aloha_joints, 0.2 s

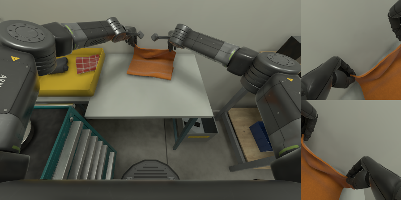R joints 81 20 -86 66 34 -55 66, 710 -110 105, 30 -1 -96, 95 -4 30, 0, tips 14 38 125, 20 50 125, 5 49 125, -12 47 122, -28 49 110. L joints 95 13 -119 50 74 -24 47, 745 94 105, 28 -7 -96, -93 22 -29, 0, tips 14 -41 124, 22 -53 127, 4 -45 124, -13 -47 122, -28 -49 109. Torso joints 333. Base. Head 0 55. Camera 74 0 533, 56 0 -83, 0 -100 0
[1.666, 0.235, -2.080, 0.872, 1.286, -0.420, 0.820, 0.00, 0.014, -0.041, 0.124, 0.022, -0.053, 0.127, 0.004, -0.045, 0.124, -0.013, -0.047, 0.122, -0.028, -0.049, 0.109, 1.419, 0.357, -1.507, 1.155, 0.589, -0.960, 1.146, 0.00, 0.014, 0.038, 0.125, 0.020, 0.050, 0.125, 0.005, 0.049, 0.125, -0.012, 0.047, 0.122, -0.028, 0.049, 0.110, 0.333, 0.000, 0.000, 0.000, 0.001, 0.960]

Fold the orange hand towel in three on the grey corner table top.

[1.666, 0.234, -2.080, 0.872, 1.285, -0.421, 0.821, 0.00, 0.017, -0.060, 0.117, 0.020, -0.040, 0.121, 0.005, -0.044, 0.123, -0.013, -0.048, 0.122, -0.027, -0.049, 0.109, 1.419, 0.358, -1.507, 1.155, 0.589, -0.960, 1.146, 0.00, 0.017, 0.063, 0.115, 0.020, 0.036, 0.119, 0.005, 0.043, 0.122, -0.012, 0.047, 0.122, -0.028, 0.049, 0.110, 0.333, 0.000, 0.000, 0.000, 0.001, 0.959]
